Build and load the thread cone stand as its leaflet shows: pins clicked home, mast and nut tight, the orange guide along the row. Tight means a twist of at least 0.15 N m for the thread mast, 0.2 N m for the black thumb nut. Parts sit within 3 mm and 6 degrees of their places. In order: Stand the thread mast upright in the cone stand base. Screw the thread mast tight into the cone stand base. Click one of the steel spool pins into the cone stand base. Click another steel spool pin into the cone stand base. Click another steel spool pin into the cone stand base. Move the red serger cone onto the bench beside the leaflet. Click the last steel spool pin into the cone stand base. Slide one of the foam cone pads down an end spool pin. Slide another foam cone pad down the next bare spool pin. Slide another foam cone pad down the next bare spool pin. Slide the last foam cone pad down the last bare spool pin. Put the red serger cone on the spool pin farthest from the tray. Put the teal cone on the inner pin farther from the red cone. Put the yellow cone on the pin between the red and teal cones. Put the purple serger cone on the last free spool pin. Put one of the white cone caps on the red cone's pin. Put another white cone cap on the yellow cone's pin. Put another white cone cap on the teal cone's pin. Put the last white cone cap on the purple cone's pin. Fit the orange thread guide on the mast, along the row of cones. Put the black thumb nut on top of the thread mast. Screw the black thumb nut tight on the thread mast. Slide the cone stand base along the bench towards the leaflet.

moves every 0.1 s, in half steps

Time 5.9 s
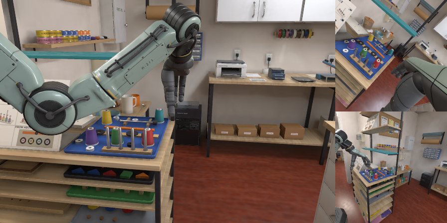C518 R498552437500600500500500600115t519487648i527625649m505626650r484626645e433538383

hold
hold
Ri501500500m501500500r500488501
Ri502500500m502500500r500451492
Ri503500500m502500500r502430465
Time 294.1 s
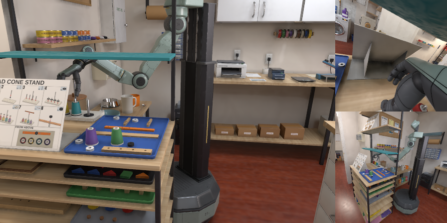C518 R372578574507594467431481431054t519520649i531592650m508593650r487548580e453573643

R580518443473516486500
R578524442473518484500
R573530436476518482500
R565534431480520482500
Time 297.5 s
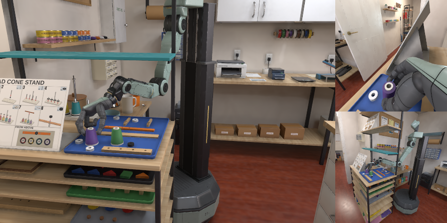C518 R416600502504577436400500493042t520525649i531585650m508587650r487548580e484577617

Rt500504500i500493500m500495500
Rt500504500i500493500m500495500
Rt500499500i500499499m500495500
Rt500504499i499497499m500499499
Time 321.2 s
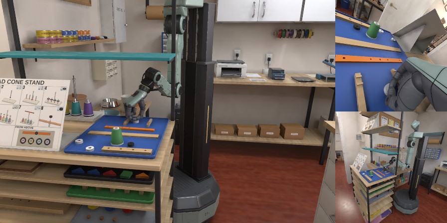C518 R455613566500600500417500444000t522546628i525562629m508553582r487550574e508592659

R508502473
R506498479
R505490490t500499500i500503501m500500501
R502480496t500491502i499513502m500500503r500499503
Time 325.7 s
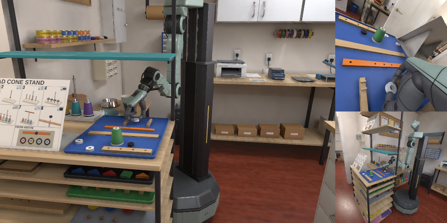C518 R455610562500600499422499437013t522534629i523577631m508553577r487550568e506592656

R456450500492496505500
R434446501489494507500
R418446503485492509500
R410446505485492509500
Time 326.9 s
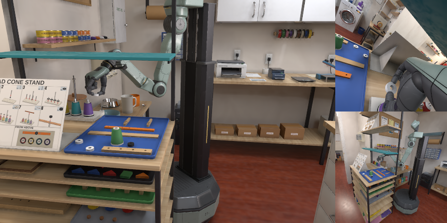C518 R399581578484597483444477420013t522534629i523577631m508554576r487551568e481587647

R400486524515488507500
R397492516514486505500
R397500512514486499500
R403506516514484495500
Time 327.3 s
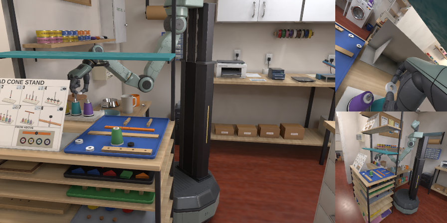C518 R376580582485599492454486412013t522534629i523577631m508554576r487551568e462578643

R411510521511482491500
R420512523509482489500
R432514522507484489500
R439516521507484489500
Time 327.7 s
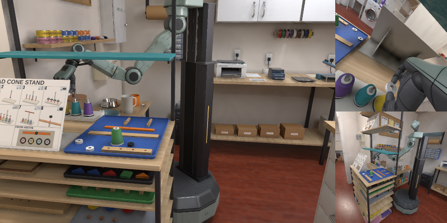C518 R361583587494600497465495407013t522534629i523577631m508554576r487551568e444565642

R451518518505488490500
R467522513504492494500
R483520507502496498500
R494508502
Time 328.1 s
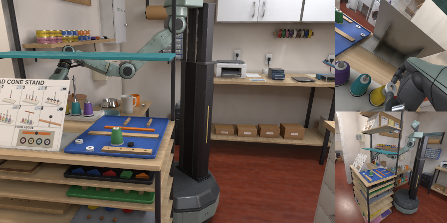C518 R353587590500600500472500404013t522534629i523577631m508554576r487551568e435557643

hold
hold
R502502500
R500512498
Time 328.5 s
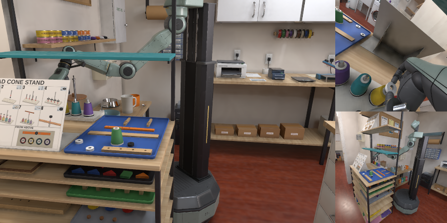C518 R353588590500600500471500404013t522534629i523577631m508554576r487551568e435557643

R500520498
R500524500
R500522500500498500500t501504499i501495498r500501500
R500512500t500501499i500498499
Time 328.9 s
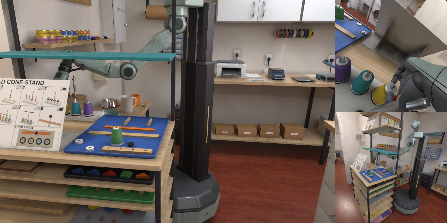C518 R353593590500600500472500404013t523534629i523577630m508554576r487551568e436558643

Rt500499500i500501500r500499500
Rr500499500
Rt500499500
Rt500499500i500501500
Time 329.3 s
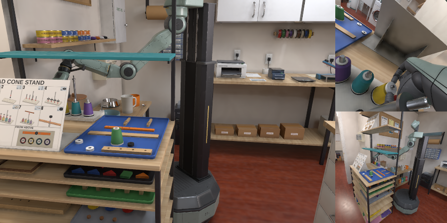C518 R353593590500600500472500404015t522532629i523579631m508554576r487550568e436558643

Rt500496500i500503500
Rt500492500i499508500m500499504r500499503
Rm500500507r500499506
Rt500498500i499504500m500500507r500498509
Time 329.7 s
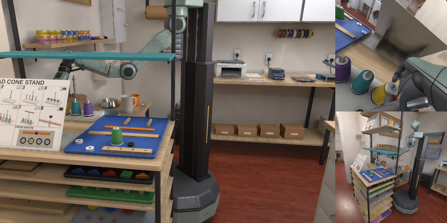C518 R353593590500600500472500404026t522525629i522586631m508553582r487549572e436558643

Rm500500507r500499507
Rt500502500m500499506r500500505
Rr500500503
Rm500500503
hold
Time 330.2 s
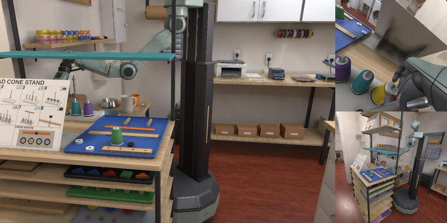C518 R353593590500600500472500404024t522526629i522587631m508552589r487548579e436558643

R500496500t500499500
R504480498498500500500
R509462491494500502500
R524450474487500507500
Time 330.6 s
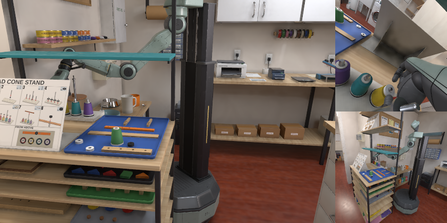C518 R354588589499600498472498404025t522526629i522587631m508552590r487548580e436558643

R543444458479500514500
R556452451475498518500
R566468452474494520500
R573484454476492524500
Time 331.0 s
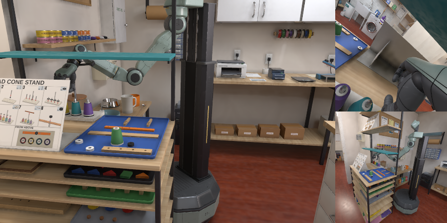C518 R365578579486597480476477406025t522526629i522587631m508552590r487548580e447569644

R575500454478492526500
R572522446486496525500
R567542436496498522500
R556556429504500522500
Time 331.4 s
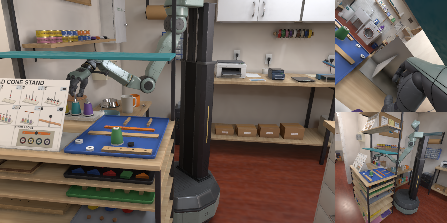C518 R380581566468590470485464408025t522526629i522587631m508552590r487548580e466580644

R548564428510504519500
R544562426511504517500
R542558424513504515500
R538552419513502511500
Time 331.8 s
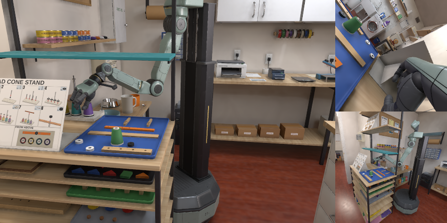C518 R388593552457588478486470406025t522526629i522587631m508552590r487548580e477584640

R535546411515500509500
R528538405516500505500
R524530402516500501500
R520522400516498497500
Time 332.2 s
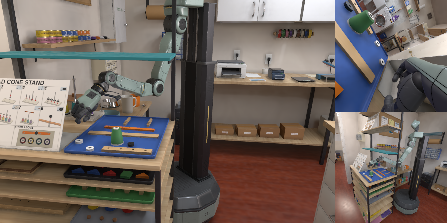C518 R395604530453588491487482402025t522526629i522587631m508553590r487548580e477580627

R516516400518496495500
R512512403516498495500
R511510411514498495500
R510508431512498495500
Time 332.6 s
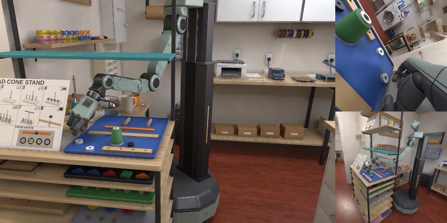C518 R399607509457590501488496401025t522526629i522587631m508553590r487548580e471567609

R508504453508498495500
R504502476
hold
hold
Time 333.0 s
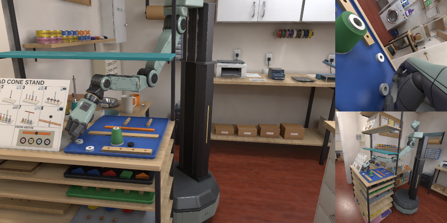C518 R400608503458591504489500401025t522526629i522587631m508553590r487548580e469561602

R498498502500500500500
hold
R498506500
R498518500
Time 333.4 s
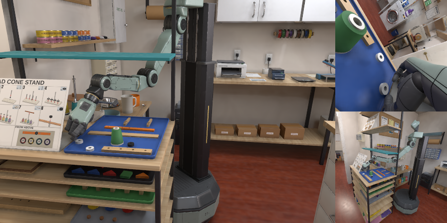C518 R400609503458591505489500401025t522526629i522587631m508553590r487548580e469561603

R498528500
R498530500
R500522500
R500510500
